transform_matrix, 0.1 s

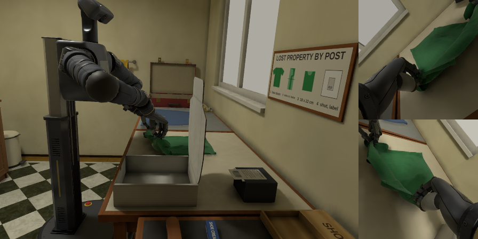R 396 -112 97, 0 0 -100, 77 64 0, 0, tips 17 46 122, 21 59 126, 4 53 124, -12 49 122, -27 51 109. L 332 170 47, 26 -2 -97, -96 9 -26, 0, tips 16 -46 122, 22 -59 126, 4 -56 124, -12 -51 121, -28 -53 110. Base. Camera 495 -1186 442, 0 97 -23, 100 1 5
right matrix: -0.639 0.769 0.000 0.396 0.769 0.639 -0.001 -0.112 -0.001 0.000 -1.000 0.097; gripper: 0.000; thumb: 0.017 0.046 0.122; index: 0.021 0.059 0.126; middle: 0.004 0.053 0.124; ring: -0.012 0.049 0.122; little: -0.027 0.051 0.109
left matrix: -0.091 -0.962 0.257 0.332 -0.996 0.089 -0.022 0.170 -0.002 -0.258 -0.966 0.047; gripper: 0.000; thumb: 0.016 -0.046 0.122; index: 0.022 -0.059 0.126; middle: 0.004 -0.056 0.124; ring: -0.012 -0.051 0.121; little: -0.028 -0.053 0.110
base: 0.000 0.000 0.000

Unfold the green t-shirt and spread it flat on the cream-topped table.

right matrix: -0.555 0.832 0.008 0.406 0.832 0.555 0.005 -0.111 -0.001 0.010 -1.000 0.102; thumb: 0.018 0.066 0.112; index: 0.020 0.039 0.118; middle: 0.005 0.047 0.121; ring: -0.012 0.050 0.122
left matrix: -0.075 -0.991 0.111 0.354 -0.997 0.074 -0.005 0.173 -0.003 -0.111 -0.994 0.064; thumb: 0.018 -0.064 0.112; index: 0.020 -0.042 0.119; middle: 0.005 -0.050 0.122
